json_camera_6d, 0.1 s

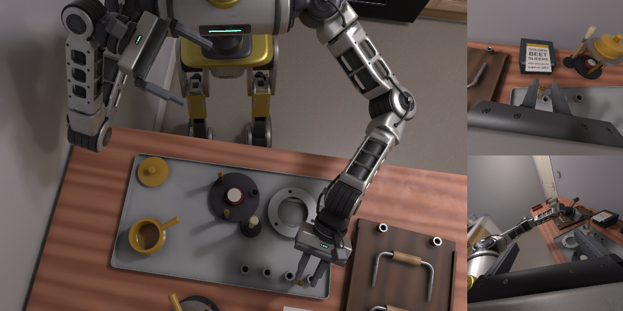R -77 -157 661, 89 42 17, -40 91 -15, 110. L 165 276 800, -28 89 36, -93 -34 11, 25. Base. Camera 979, -1 -28 -96
{"right": {"position": [-0.077, -0.157, 0.661], "rotation": [0.222, -0.069, -0.973, -0.396, 0.905, -0.154], "gripper": 0.110}, "left": {"position": [0.165, 0.276, 0.800], "rotation": [-0.220, 0.308, -0.926, -0.934, -0.339, 0.109], "gripper": 0.025}, "base": [0.000, 0.000, 0.000]}

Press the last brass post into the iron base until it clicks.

{"right": {"position": [-0.077, -0.156, 0.661], "rotation": [0.222, -0.069, -0.973, -0.396, 0.905, -0.154], "gripper": 0.110}, "left": {"position": [0.163, 0.284, 0.809], "rotation": [-0.220, 0.309, -0.925, -0.935, -0.339, 0.109], "gripper": 0.025}, "base": [0.000, 0.000, 0.000]}
